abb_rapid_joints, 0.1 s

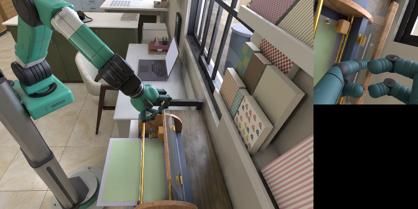R joints 79 35 86 41 48 -84, 292 -570 281, 54 -20 -82, 77 -28 57, 0, tips 0 0 147, 18 11 108, -18 11 108, -18 -11 109. Torso joints 926. Camera -83 -887 746, 56 50 -66, 69 -73 3
MoveAbsJ [79.4,34.8,85.8,41.2,48.0,-84.4], vmax, fine, tool0;
g_MoveTo 0.0;
Set_thumb [0.2,-0.1,146.6];
Set_index [18.4,11.1,108.1];
Set_middle [-18.4,11.2,108.1];
Set_ring [-18.4,-11.0,108.7];
Set_torso [925.9];

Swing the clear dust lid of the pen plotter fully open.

MoveAbsJ [77.0,39.1,75.1,37.9,51.5,-77.1], vmax, fine, tool0;
Set_thumb [0.2,2.6,145.3];
Set_index [18.4,11.5,108.4];
Set_middle [-18.4,11.4,107.9];
Set_ring [-18.4,-11.6,109.2];
